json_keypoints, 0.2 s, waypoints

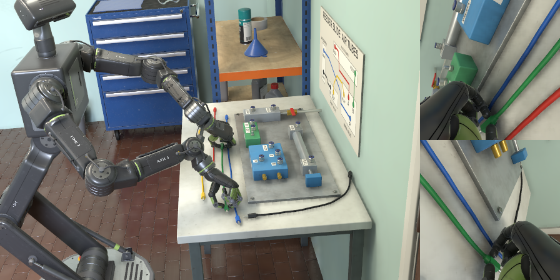R 579 -364 822, -7 -46 -89, 100 0 -8, 2, tips 18 36 105, 18 61 107, 6 45 62, -10 42 56, -22 42 51. L 587 58 822, -9 46 -89, -99 1 11, 2, tips 18 -35 106, 18 -60 107, 6 -45 63, -10 -42 56, -22 -42 51. Base. Camera 563 -1787 1802, -1 89 -46, 100 -3 -8
{"right": {"points": [587.0, -309.3, 928.7, 567.7, -364.4, 823.3, 589.4, -364.4, 821.6], "thumb": [17.9, 36.4, 105.0], "index": [18.4, 61.4, 106.8], "middle": [6.5, 45.1, 62.4], "ring": [-10.4, 42.3, 56.1], "little": [-21.9, 41.6, 51.0]}, "left": {"points": [597.6, 3.6, 928.3, 575.9, 58.5, 823.3, 598.0, 58.2, 820.9], "thumb": [18.0, -35.4, 105.9], "index": [18.4, -60.1, 106.6], "middle": [6.4, -45.0, 62.5], "ring": [-10.1, -42.2, 56.1], "little": [-21.9, -41.9, 50.9]}, "base": [0.0, 0.0, 0.000]}

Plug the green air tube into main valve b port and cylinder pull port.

{"right": {"points": [585.1, -295.4, 917.4, 567.5, -367.4, 822.6, 587.5, -367.5, 821.1], "thumb": [18.4, 39.9, 103.2], "index": [18.8, 57.3, 105.4], "ring": [-10.2, 42.3, 56.0], "little": [-21.1, 40.8, 51.7]}, "left": {"points": [594.5, -11.1, 916.1, 575.9, 61.0, 821.4, 595.9, 60.8, 819.4], "thumb": [18.6, -39.9, 103.5], "index": [18.7, -55.7, 105.3], "middle": [6.5, -44.8, 63.2], "ring": [-10.6, -41.7, 56.6], "little": [-21.4, -41.7, 51.2]}}
